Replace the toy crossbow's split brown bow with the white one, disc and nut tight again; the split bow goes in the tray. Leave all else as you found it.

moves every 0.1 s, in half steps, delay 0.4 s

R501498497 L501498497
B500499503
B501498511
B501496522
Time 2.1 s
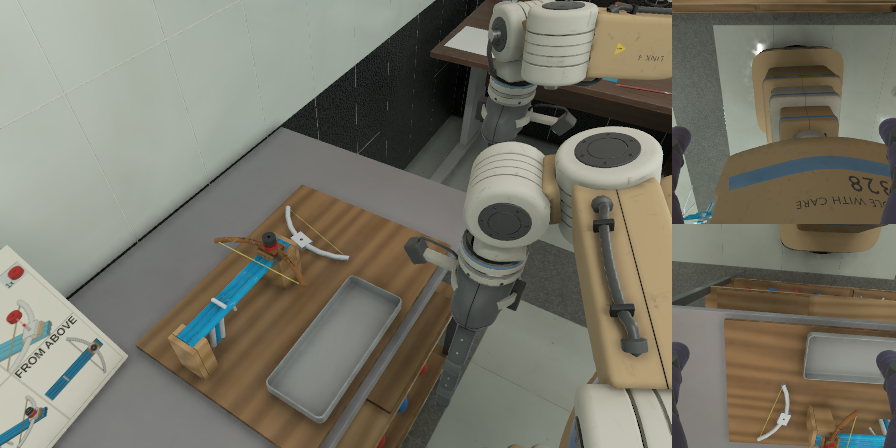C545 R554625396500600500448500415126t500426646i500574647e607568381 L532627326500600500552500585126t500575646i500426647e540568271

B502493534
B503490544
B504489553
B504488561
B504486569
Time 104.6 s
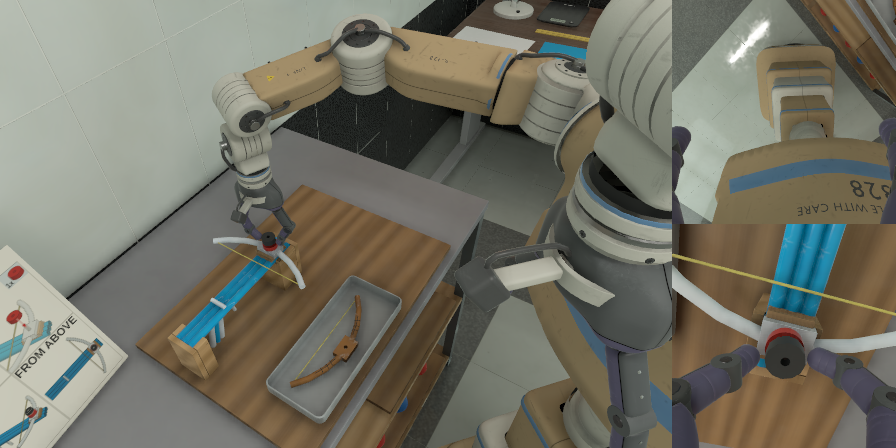C545 R458673416500600500402500517033t500475646i500524646e507585428 L534582294500600500474500596126t500575646i500426647e589521263

R504496498500392500500
R504496498500388500500e497500493
R504496498500390500500
R504496498501390502500e498502495
R504496498501390502500e497506499
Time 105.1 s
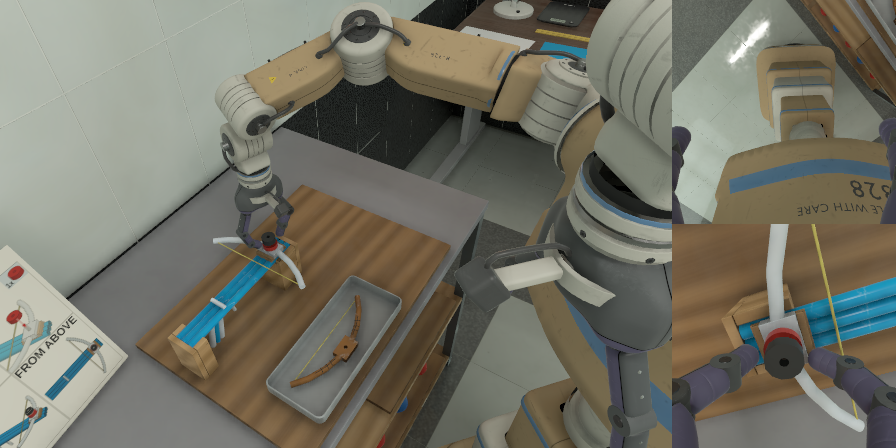C545 R458673416500600499433500426033t500474646i500525646e508581427 L534582295500600500474500596126t500575646i500426647e589521263

R504498498500390500500 Le496498502
R502496499500390500500e496502491
R504496498500392500500e497506493
R504496498500388500500
R504496500501388502500e498502495
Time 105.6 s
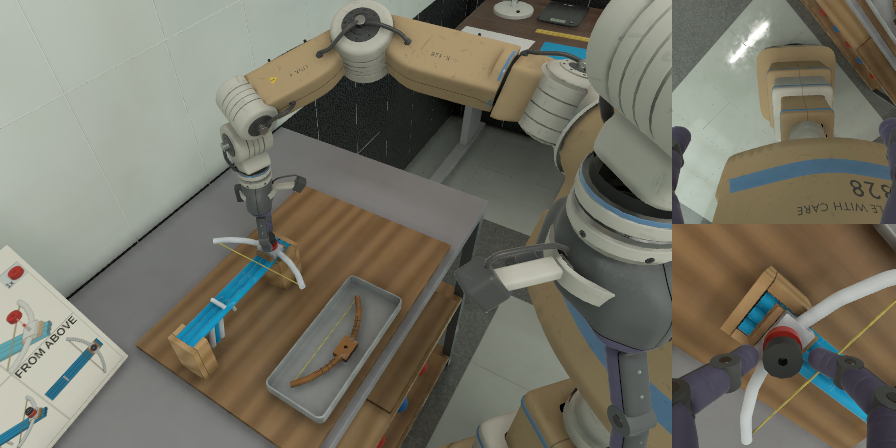C545 R458673416500600500528500404033t500474646i500525646e507581427 L534582295500600500474500596126t500575646i500426647e589521263

R504496498501388502500
R504496498500390500500e497506497
R504496498500390500500
R504498498500390500500e497508499
R504496498500388500500
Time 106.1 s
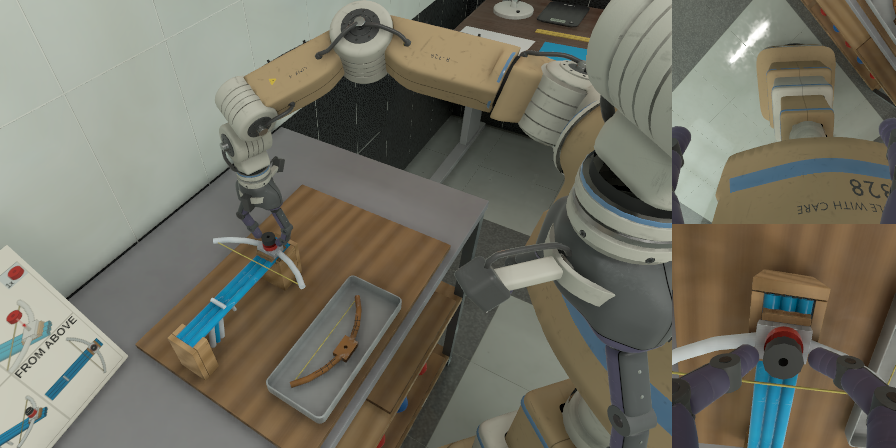C545 R458673416500600500596500472033t500474646i500525646e508581427 L534582294500600500474500596126t500575646i500426647e590521264

R504496500500388500500e497502493
R504496498501390502500e498502495
R504496498500396500500t500504500i500496500
R504498498500436500500
Rt500504500i500496500
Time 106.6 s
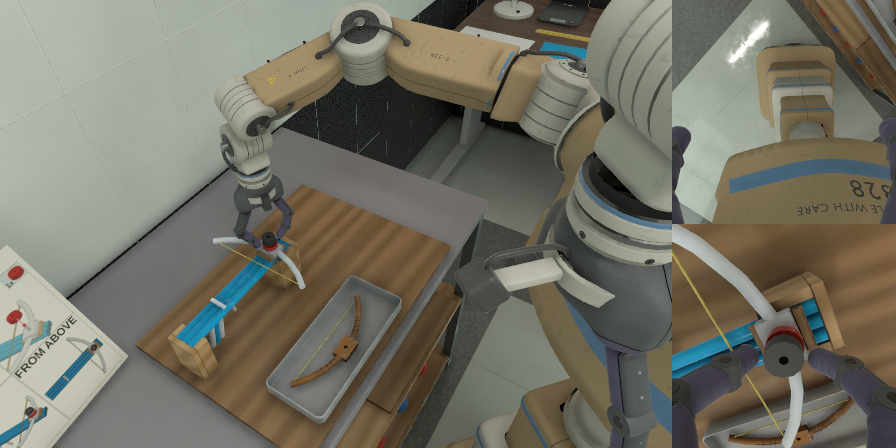C545 R458673416501600500575500566033t500474646i500525646e507582427 L534582294500600500474500596126t500575646i500426647e590521264

R502498499t500499500i500499500
R502498499500508500500t500509498i500487496
R504498498500544500500t500522491i500468485
R504498498500586500500t500533482i500455471
R504496498500608500500i500456471
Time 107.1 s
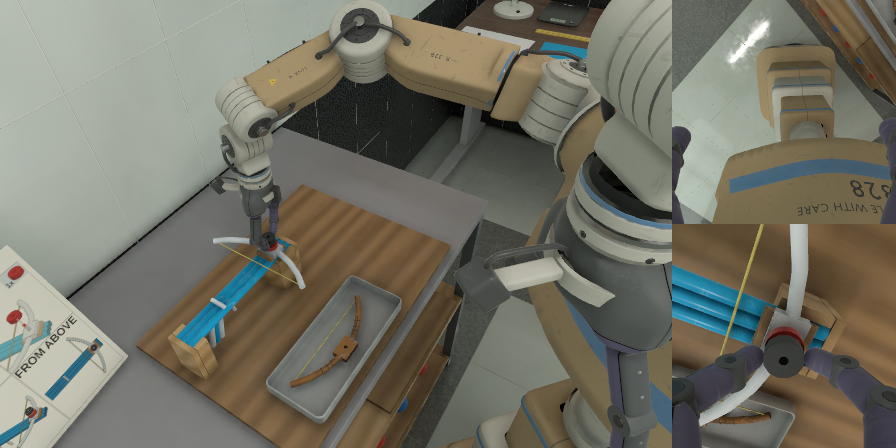C545 R458673416500600500524500597026t500478646i500521646e507581426 L534582294500600500474500596126t500575646i500426647e589521263

R504496498501612502500t500530485i500459475
R504496498501614502500t500527487i500460477
R504496498500610500500t500526487i500461478
R504496498500610500500t500525488i500463479e497502493
R504498498500610500500i500463480
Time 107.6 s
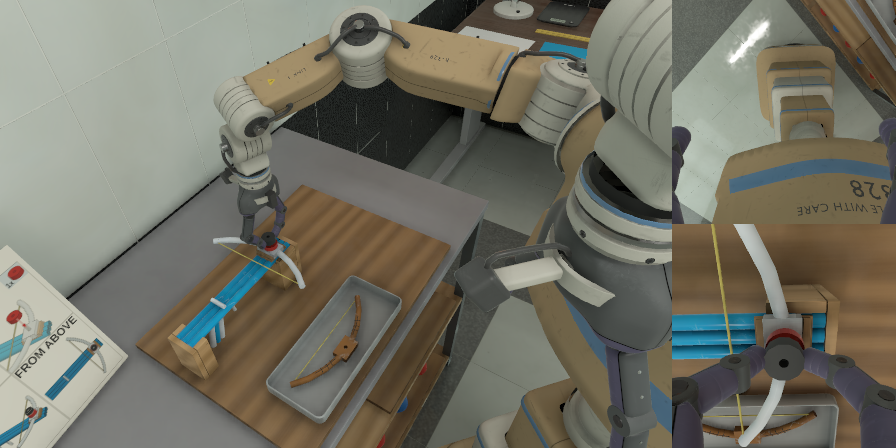C545 R458673416500600500576500565020t500482645i500518645e507584427 L534582294500600500474500596126t500575646i500426647e589521263

R504496498500612500500t500524489i500464481e498502495
R504496500500612500500
R504496498500612500500e498498495
R504496498500610500500
R503496497500612500500t500523489i500465481e497500497
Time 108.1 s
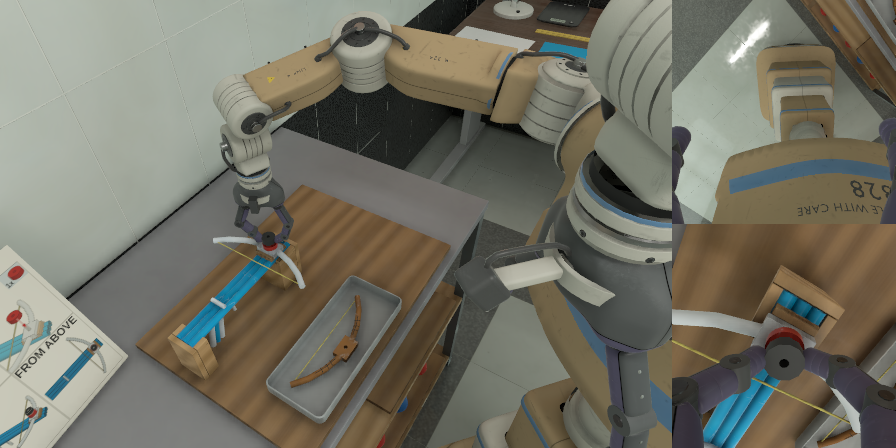C545 R458673416500600500595500469020t500481645i500518646e507586428 L534582294500600500474500596126t500575646i500426647e589521263

R504498498500612500500i500466482
R504496498500614500500t500523490e498498495
R504496498500614500500i500465481
R504496498500612500500e498498495
R506498499500610500500
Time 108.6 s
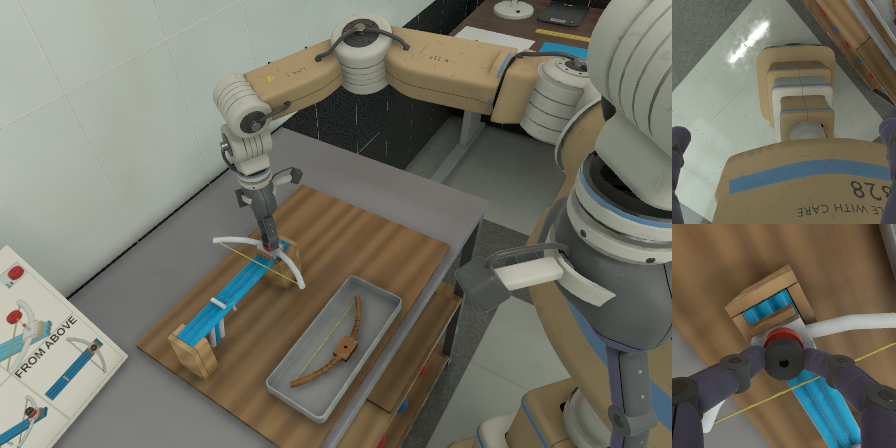C545 R458673416500600500524500403020t500481645i500518646e508586428 L534582294500600500474500596126t500575646i500426647e590521264

R504496498500612500500i500466482e497502497
R504496498500614500500
R504496498500612500500t500522490i500467483e498498495
R504496498500612500500
R504496498500610500500e498498495
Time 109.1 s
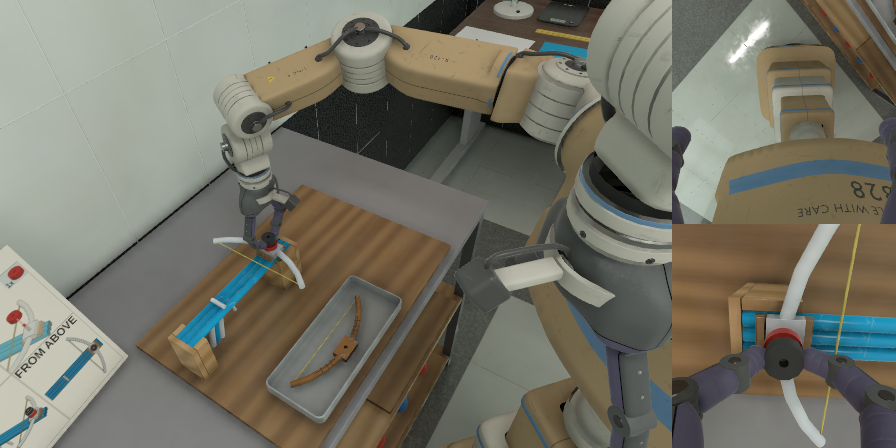C545 R458673416500600500429500430020t500481645i500518646e508586428 L534582294500600500474500596126t500575646i500426647e589520263

R504498498500604500500
R504496498500566500500
R504496498500526500500
hold
hold
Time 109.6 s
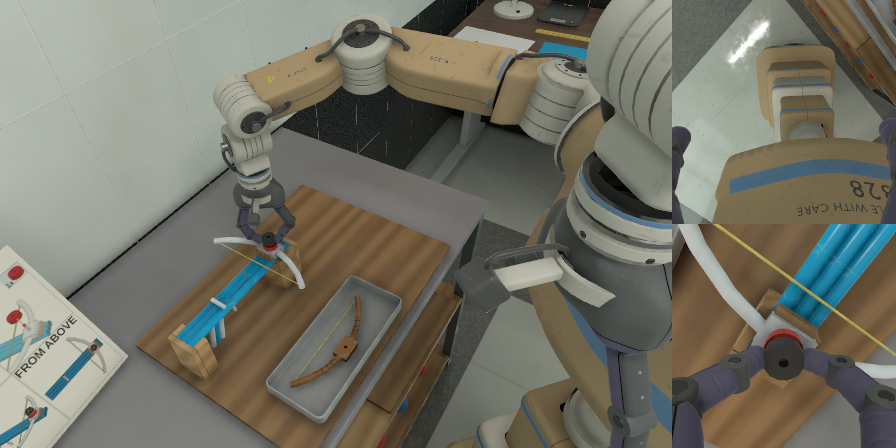C545 R458673416500600500403500523020t500481645i500518646e507586428 L534582294500600500474500596126t500575646i500426647e589521264

Rt500517493i500474488
Rt500506498i500491497
Rt500499500i500501500
Rt500497500i500502500
Rt500498500i500502500
hold
R504494498t500495500i500506500
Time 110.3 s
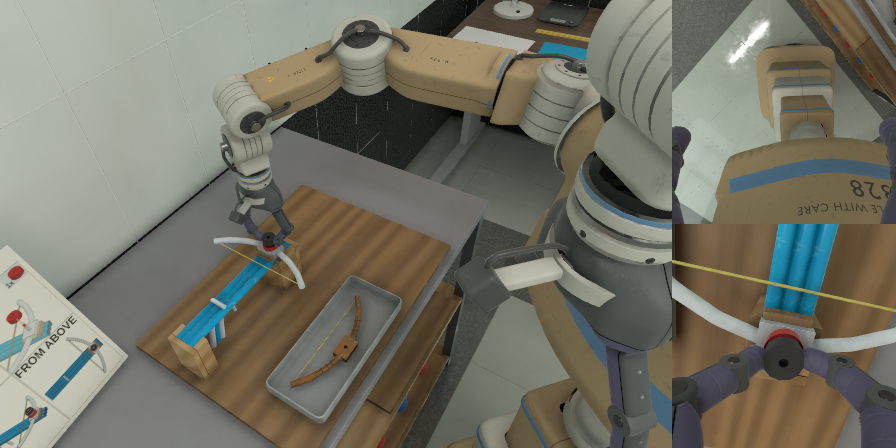C545 R458673416500600500409500541023t500480645i500519646e507587428 L534582294500600500474500596126t500575646i500426647e589521264

R504476498
R509456496500496500500t500494500i500507500e503472503
R536450477500476500500t500490501i500511501e514456518
R566450456500452500500e525454532
R586452442500438500500t500494500e530452533
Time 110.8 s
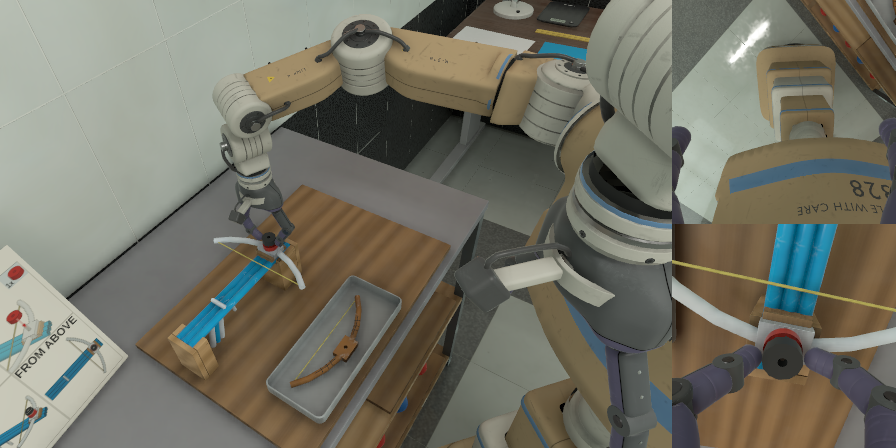C545 R458672416500600500409500542034t500474645i500524646e508586428 L534582295500600500474500596126t500575646i500426647e589521264

R591452440500434500500i500503500e525458522
R578460450501442497500e518464512
R554472465501458497500e512470501
R529484481499478498500
hold
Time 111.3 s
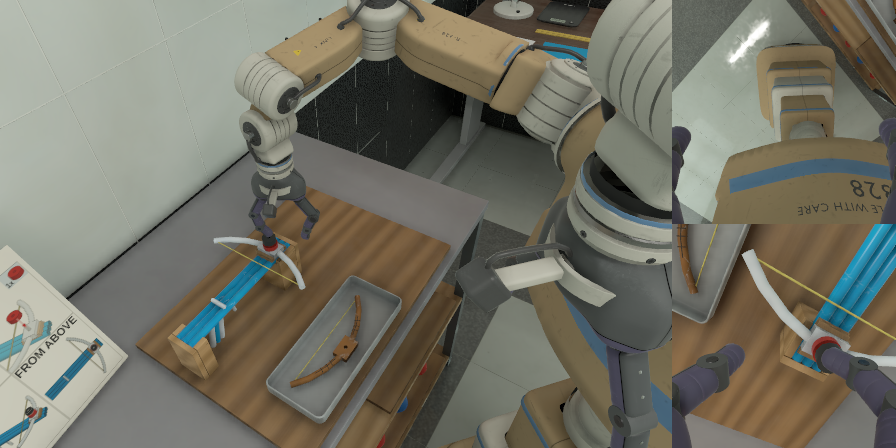C545 R473659405498600500400498501054t500464646i500535647e515574436 L535582294500600500474500596126t500575646i500426647e589521263

hold
R504498498499500498500
hold
hold
hold
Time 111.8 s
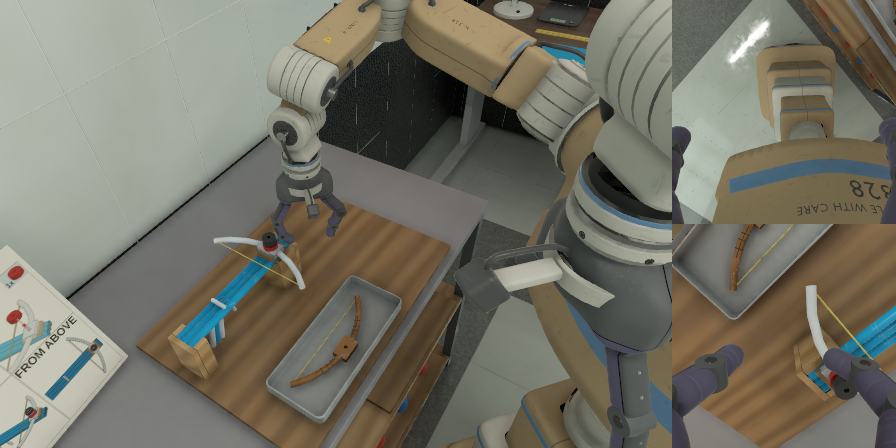C545 R480656401499600500402499482055t500464646i500536647e517570437 L534582295500600500474500596126t500575646i500426647e589521264

hold
hold
hold
hold
hold
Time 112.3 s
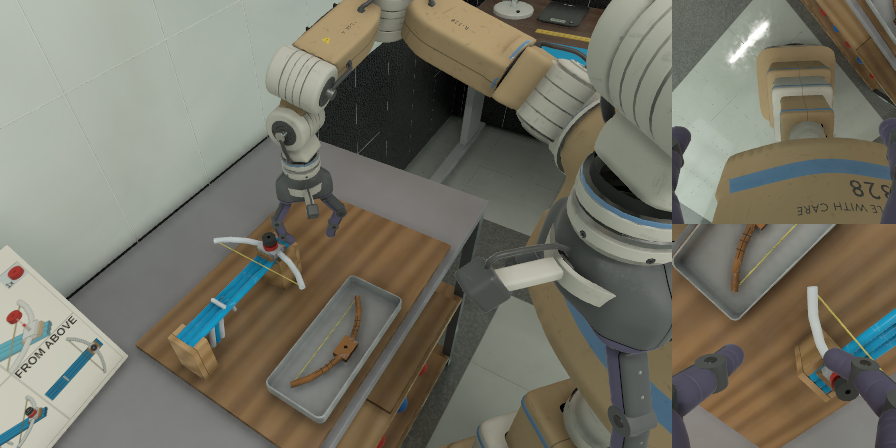C545 R481656401500600500402500482055t500464646i500536647e517570437 L534582294500600500474500596126t500575646i500426647e589521264

hold
hold
hold
hold
hold
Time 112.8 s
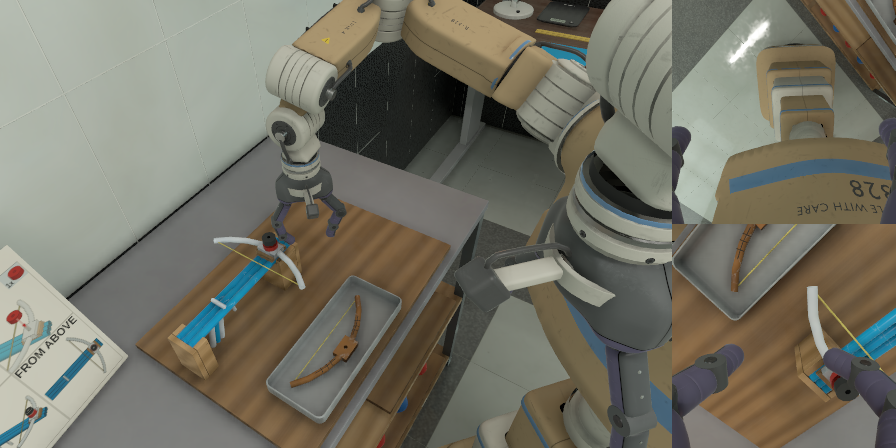C545 R481656401500600500402500482055t500464646i500536647e517570437 L534582294500600500474500596126t500575646i500426647e589521264

done
